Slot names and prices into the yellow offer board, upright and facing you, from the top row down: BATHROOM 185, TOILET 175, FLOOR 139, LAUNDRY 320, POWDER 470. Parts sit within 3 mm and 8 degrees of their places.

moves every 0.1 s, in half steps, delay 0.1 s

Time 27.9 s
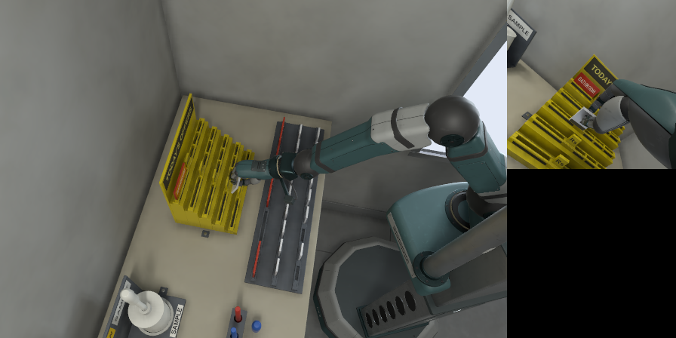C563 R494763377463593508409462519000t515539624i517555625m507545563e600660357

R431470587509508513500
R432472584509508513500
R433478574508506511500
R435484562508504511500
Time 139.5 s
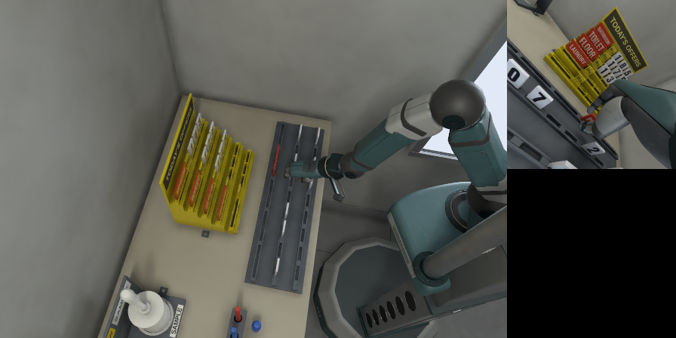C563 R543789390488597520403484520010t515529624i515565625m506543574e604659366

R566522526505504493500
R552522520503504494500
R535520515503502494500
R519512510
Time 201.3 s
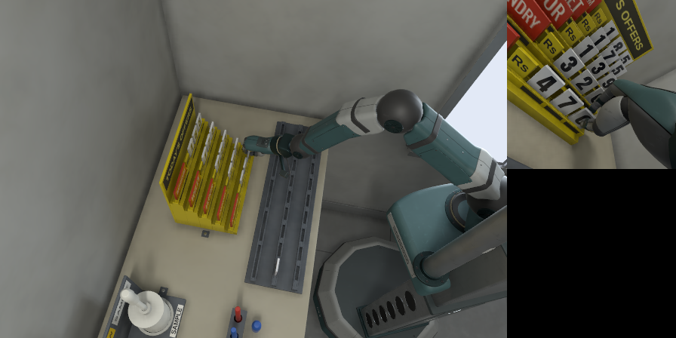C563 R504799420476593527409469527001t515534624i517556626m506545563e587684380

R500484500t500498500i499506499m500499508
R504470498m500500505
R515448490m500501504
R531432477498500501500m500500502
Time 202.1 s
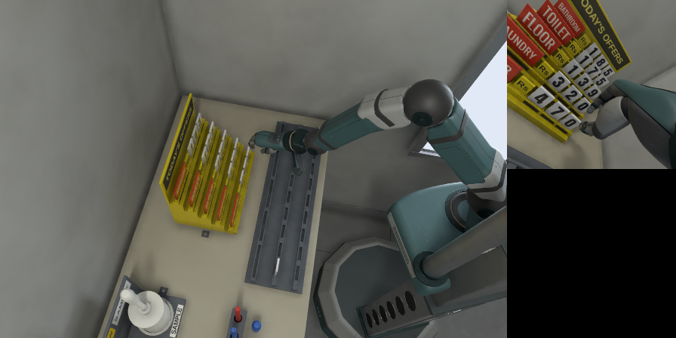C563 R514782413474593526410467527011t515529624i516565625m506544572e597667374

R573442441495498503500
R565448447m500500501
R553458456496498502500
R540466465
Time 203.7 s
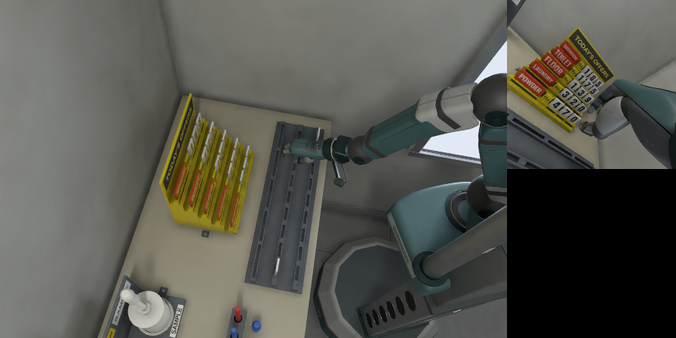C563 R535764395470593522410465527011t515529624i516565625m506544574e619649361

done
